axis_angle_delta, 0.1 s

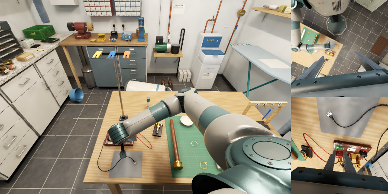R 550 -213 66, 41 -29 -87, 58 82 0, 29. L 443 15 712, 0 0 -100, 0 100 0, 128. Camera 125 -49 750, 63 -43 -65, -57 -82 0

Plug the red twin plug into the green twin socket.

right position: 0.0 0.0 -0.6; gripper: 0.0
left position: 0.0 0.0 0.0; rotation: -0.59 -0.81 -0.01 0.1
